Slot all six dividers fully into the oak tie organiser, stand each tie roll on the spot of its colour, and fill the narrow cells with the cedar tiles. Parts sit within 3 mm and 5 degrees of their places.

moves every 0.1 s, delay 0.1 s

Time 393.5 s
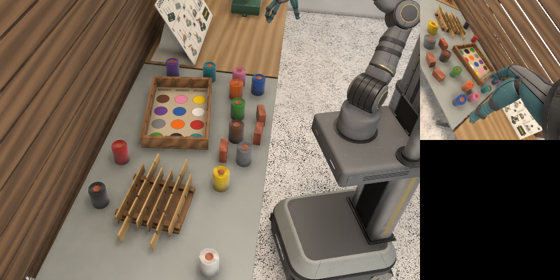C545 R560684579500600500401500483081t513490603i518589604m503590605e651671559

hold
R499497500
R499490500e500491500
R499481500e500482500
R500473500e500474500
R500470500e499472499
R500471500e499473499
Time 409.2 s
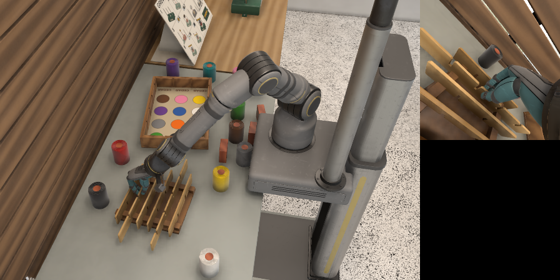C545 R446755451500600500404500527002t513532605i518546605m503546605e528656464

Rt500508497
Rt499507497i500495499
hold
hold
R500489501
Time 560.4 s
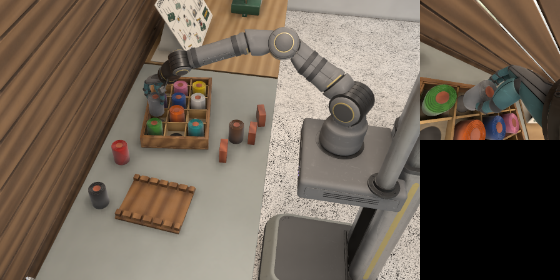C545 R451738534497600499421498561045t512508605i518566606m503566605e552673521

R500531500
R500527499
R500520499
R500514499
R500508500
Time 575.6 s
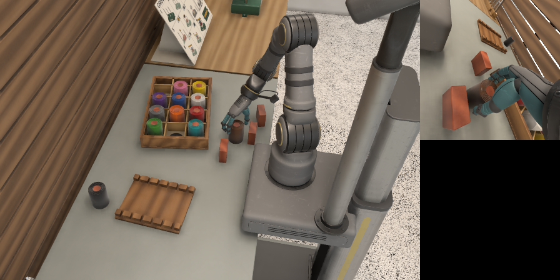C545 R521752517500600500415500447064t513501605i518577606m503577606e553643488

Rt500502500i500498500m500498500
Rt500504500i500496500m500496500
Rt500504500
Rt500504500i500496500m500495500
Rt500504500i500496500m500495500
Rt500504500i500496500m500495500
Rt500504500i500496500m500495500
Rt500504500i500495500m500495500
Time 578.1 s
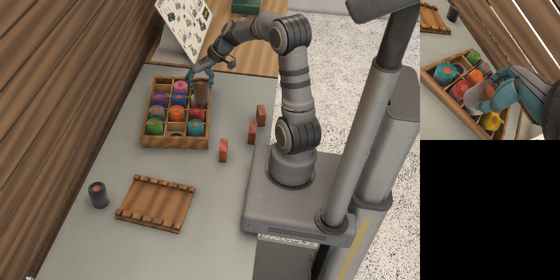C545 R485726545501600499400501504045t513509604i517567605m503567605e545643487

R434501549501530501500
R437504547501530501500
R443508542501527500500
R451510536501523500500
R464513527501517500500
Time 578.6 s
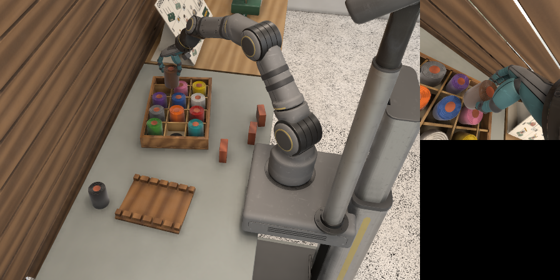C545 R461726563500600498409501541045t513509604i517567605m503567605e532653494

R475514519502512500500
R487511510
hold
hold
Rt500518498m501493499
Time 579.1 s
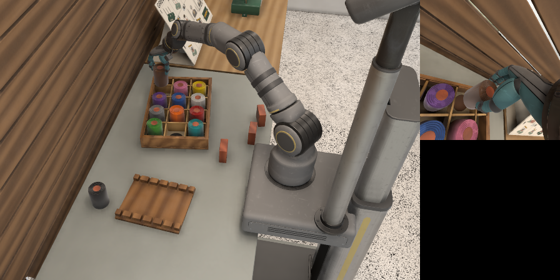C545 R453731569500600500415500553045t513509604i517567605m503567605e522662497

hold
R500501500
R500506500501500501500
R500512500
R500521500
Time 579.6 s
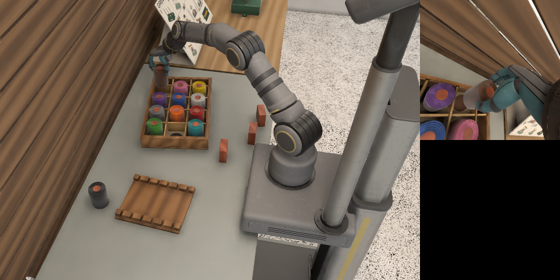C545 R453732569500600501415499553045t512509605i518567605m503567605e522663498

R500526500501500500500
R500530500
R500530500
R500528500
R500524500
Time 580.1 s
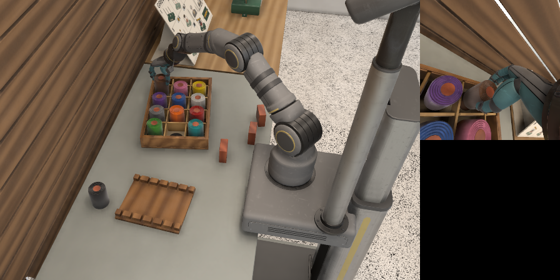C545 R453743569500600501415499553045t512509605i518567605m503567605e521666500

R500518499
R500512500
R500507500
hold
hold
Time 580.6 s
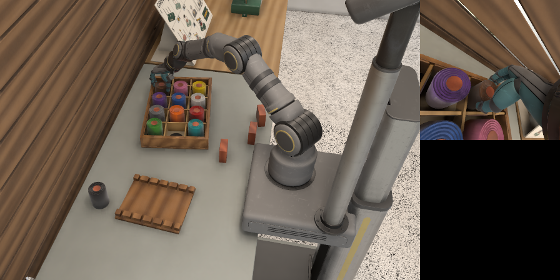C545 R453750569500600501415499553045t512509605i518567605m503567605e521669502

Rt500514498i500492499m500495499
Rt500505500i500497500m500498500
Rt500499500i500501500m500501500
Rt500499500i500501500m500501500
Rt500498500i500502500m500502500
Rt500498500i500502500m500502500
Rt500494500i500506500m500506500
Rt500494500i500508500m500508500
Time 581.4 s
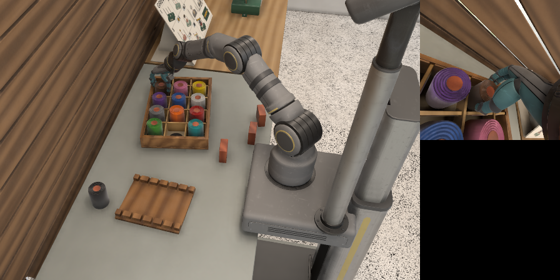C545 R453750569500600501415499553053t512506605i518571605m503571606e520669502

hold
hold
R500498500
R500490500
R500481499
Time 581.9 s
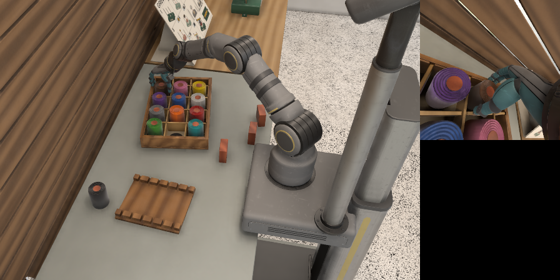C545 R453749569500600501415499553064t512501605i518577605m503578606e521668502

R498475493500499500500
R496476485500497499500
R490479469500494500500
R485483453500491500500
R481487437499488500500
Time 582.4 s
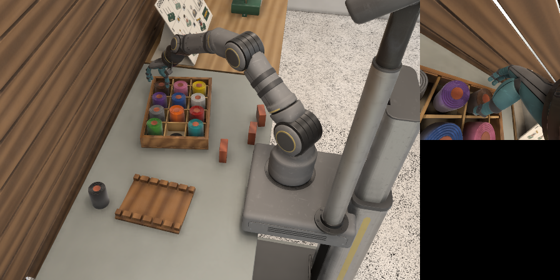C545 R450740560499600502412499548064t512501605i518577605m503578606e522661496

R478491428499486499500
R477494423499485499500
R476496422500485500500
R476498422500485500500
R476499422499485500500
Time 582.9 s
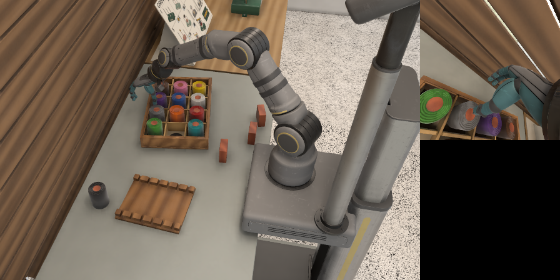C545 R440737528499600501404499529064t512501605i518577605m503578606e523652484

R476501422499485500500
R476501422499485500500
R476502422499485500500
R476503422499485499500
R476504422499485500500
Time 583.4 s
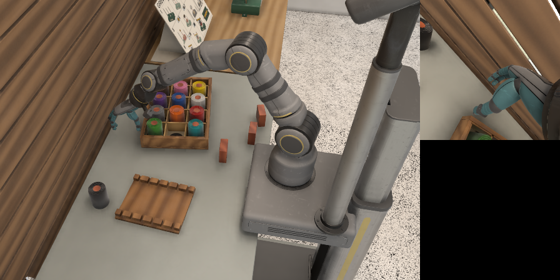C545 R430737497499600501400499509064t512501605i518577605m503578606e521650476

R476505422500485500500
R477506423500485500500
R477506426500485500500
R480508433499487500500
R483508443499489500500
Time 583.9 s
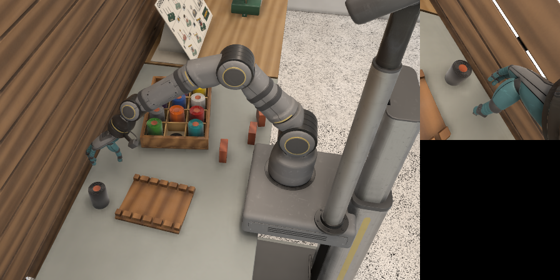C545 R419740461500600500401500484064t512501605i518577605m503578606e512655465

R487508457499492500500
R490508470500494500500
R494506483
hold
hold
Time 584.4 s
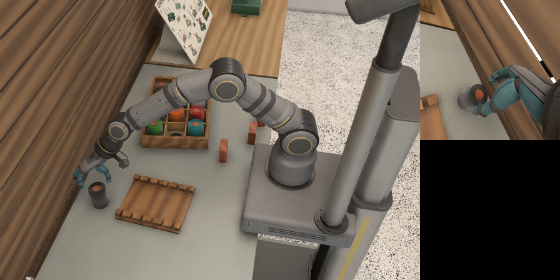C545 R415743448500600500403500476064t512501605i518577605m503578606e508659460

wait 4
R500500501
hold
hold
R501510501
R501520501
R501526501
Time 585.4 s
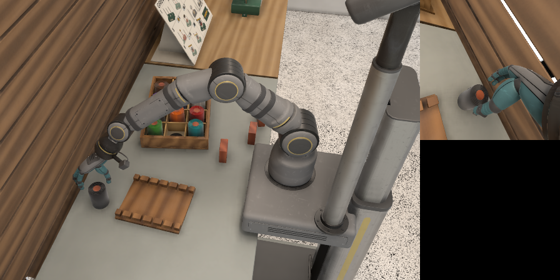C545 R415745449500600500403500476064t512501605i518577605m503578606e508659460

R500523500
R500514500
hold
hold
hold
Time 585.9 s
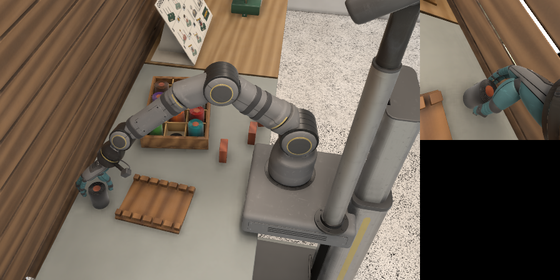C545 R415752449500600500403500476064t512501605i518577605m503578606e505663461

Rt500502500i500496500m500498500
Rt500505500i500494500m500495500
hold
Rt500505500i500494500m500495500
Rt500504500i500494500m500495500
Rt500504500m500495500
Rt500504500i500495500m500495500
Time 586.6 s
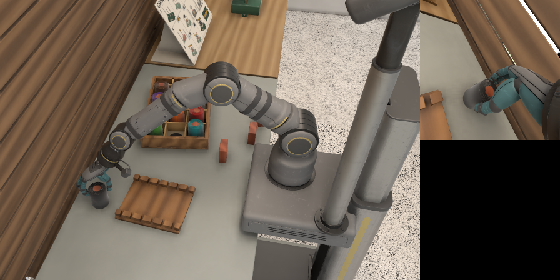C545 R415752449500600500403500476050t512507605i518569605m503571606e505662461

Rt500499500i500501500m500495500
Ri500501500m500495500
Rt500501500i500499500m500499500
Rt501509500i500494500m500499499
Rt501516499i500490499m501497499
R501499501t501519498i499489499m501495499
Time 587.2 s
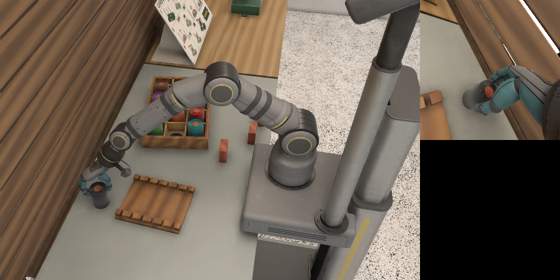C545 R415752449500600500403500476047t513508605i518567605m503567605e505662461

R501492501
R503484504500499500500i499488499m500493499
R509476512500497500500t501517498i500488498
R517473523500495500500
R528473537500492500500e527476529
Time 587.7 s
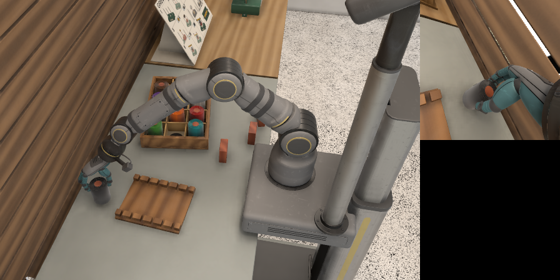C545 R417747451500600500403500474045t513509605i518567606m503566606e507660462

R537473548500490500500e534475535
R544475557500488500500e538477538
R547476560499488500500
R549479562499487499500
R549481563500487499500
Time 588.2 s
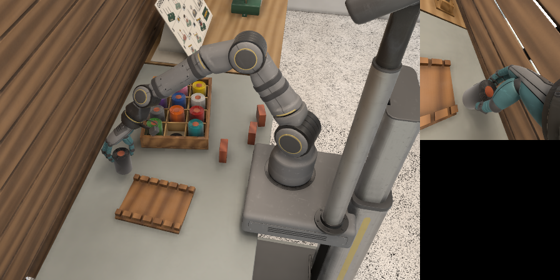C545 R433735472499600500408499460045t513509605i518566605m503566606e522650477

R549484563500486499500
R549486563500486500500
R549488563499487499500
R548491562500487499500
R543495556500489499500
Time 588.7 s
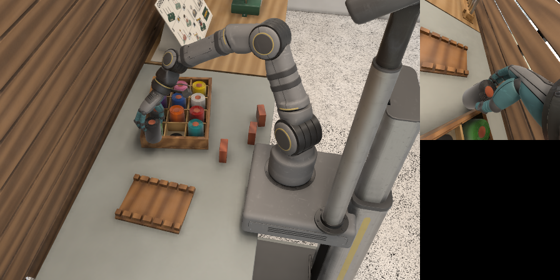C545 R457728501500600500419500441045t513509605i518566605m503566606e538646487

R537500548500490500500
R527505535500493500500
R519509524500495499500
R510509513500497499500
hold
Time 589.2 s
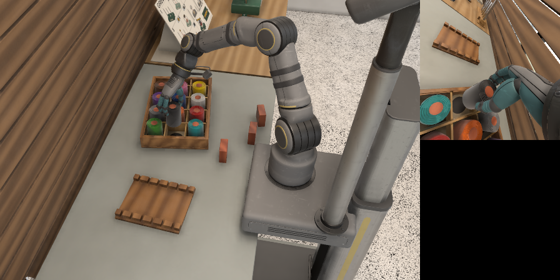C545 R468730516500600500426500433045t513509605i518566605m503566606e540648492

hold
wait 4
R499500499
hold
hold
R500505499500500501500
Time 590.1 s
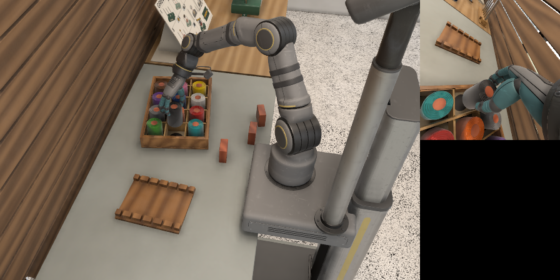C545 R469731516500600500426500432045t513509605i518566605m503566606e540648493

R499510499500500502500
R499519499
R499525499
R500530500500500501500
R500531500
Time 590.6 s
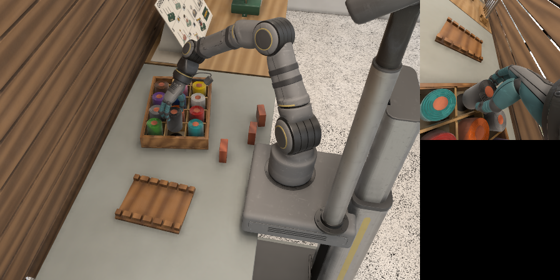C545 R468738516499600500427499432045t513509605i518566605m503566606e540650495

R500528500
R500524500
R500518500
R500513500
R500508500
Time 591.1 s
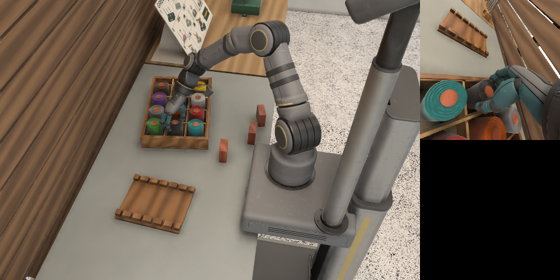C545 R468748516498600500427498432045t513509605i518566605m503566606e538654500

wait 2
Rt501513499i499491499m500495499
Rt500504500i500497500m500498500
Rt500499500i500501500m500501500
Rt500499500i500501500
Rt500498500i500502500m500502500
Rt500498500i500502500m500502500
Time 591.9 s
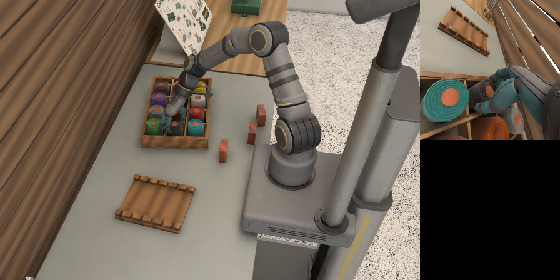C545 R468750516498600500427498432049t512507605i518569605m503568606e537655501

R500500500t500494500i500506500m500508500
Ri500508500m500509500
Rt500497500
hold
R500498500i499501500m500501500
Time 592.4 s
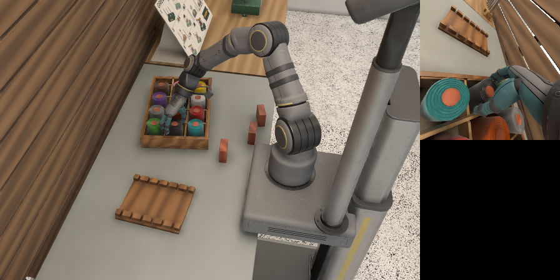C545 R469750516498600500427498432062t512502605i518577605m503577606e537655501

R500490500
R501481500
R505476502500502500500
R512477505500503499500
R527481511499507498500
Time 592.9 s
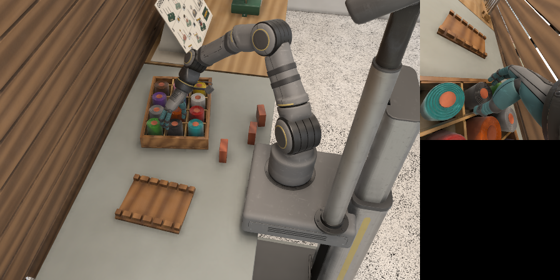C545 R469744516498600500426498433063t512502605i517577605m503577606e539653498

R542486518498511498500
R558491523497515497500
R568495527496518497500
R573498529496519497500
R575501530495519497500
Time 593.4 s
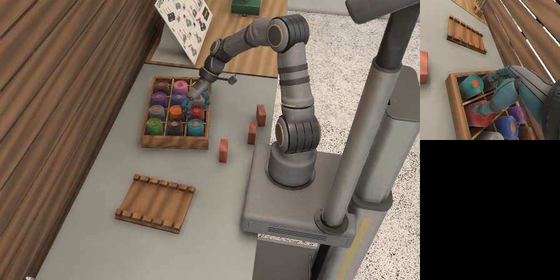C545 R494739526501600496413499451063t512502605i517577605m503577606e550645491

R575503530495519497500
R575505530495519497500
R573507529496519497500
R571508528496518498500
R563509525496516498500
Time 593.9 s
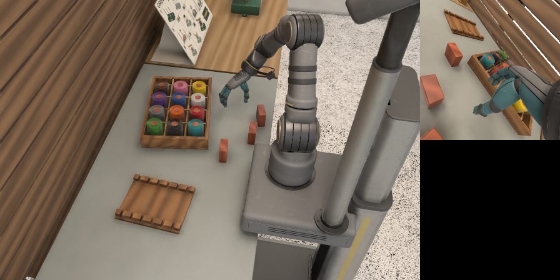C545 R527741538502599489402499478063t512502605i517577605m503577606e560645492

R555510521496514499500
R540511516497510499500
R529511512498507499500
R515507507499504499500
hold
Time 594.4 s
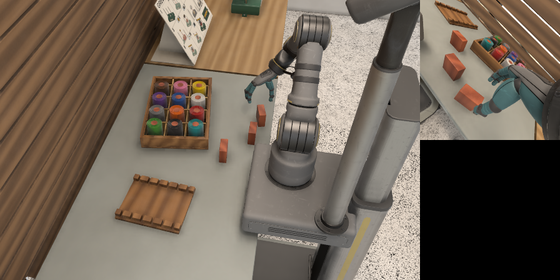C545 R544745544501599484400500493063t512502605i517577605m503577606e565649497

hold
hold
R499509500t500502500i500498500m500498500
R499517500t500508500i500492500m500492500
R499522500t500511500i500489500m500488500
R499519500t500507500i500493500m500492500
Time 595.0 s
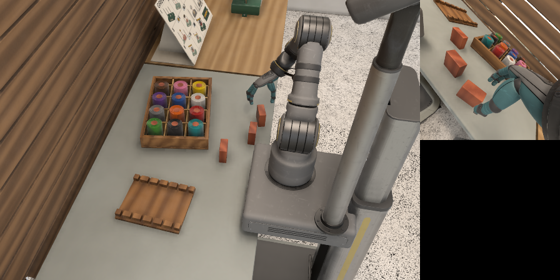C545 R545749545501599484400500494055t512506605i517573606m503573606e566651500

R499512500t501508500i500496500m500497499
Rt501500500m500497500
Rt500503500i500497500m500497500
R500500500t500509499i500492499m500495499
Rt500501500i500498500m500499500
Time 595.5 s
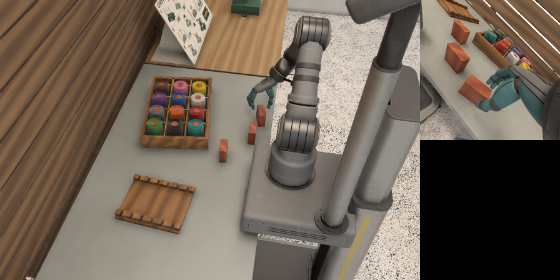C545 R544753545501599484400500494041t513512605i517567606m503566606e566652501

Rt500504499i500497499m500497499
Rt500501500i500499500m500498500
Rt500504500i500495500m500495500
Ri500496500
Rt500504500i500496500m500496500
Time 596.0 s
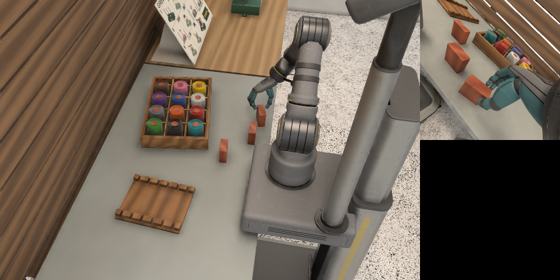C545 R544753545501599484400500494031t513518604i517561605m503561605e566652501

Rt500504500i500496500m500495500
Rt500504500i500496500m500495500
Rt500504500i500496500m500495500
Ri500499500m501500500
Rt500510498i500496499m500498499
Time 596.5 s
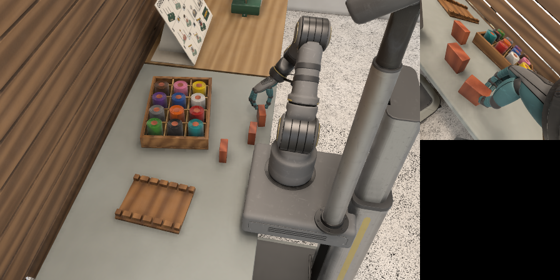C545 R544753545501599484400500494022t513521605i517556605m503556606e566652501

Rt501516495i500492497m500496498
Rt501516495i500490497
R499499500t501516495i500489497m500493498
R498491501500501500500
R496482503500503500500
R487474513500511500500
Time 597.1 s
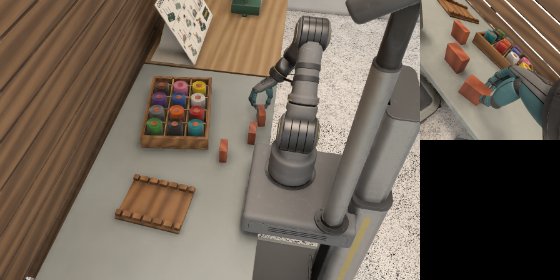C545 R544751545501599484400500494020t513523604i518556605m503556605e566651500

R476471525500520500500
R462472541500528500500
R454474553500533500500
R449477562501535500500
R448479564501536500500
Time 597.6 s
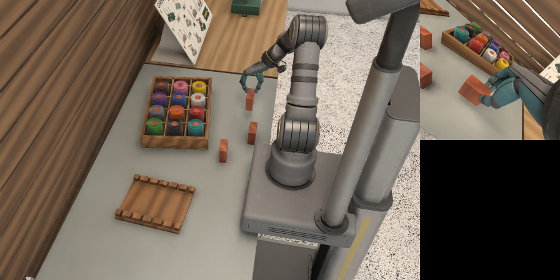C545 R533741557497599484403500523020t513523604i518556605m503556605e562649498

R447481560501538500500
R448481553501541500500
R453482535501543500500
R459484518501545500500
R465487499501545500500
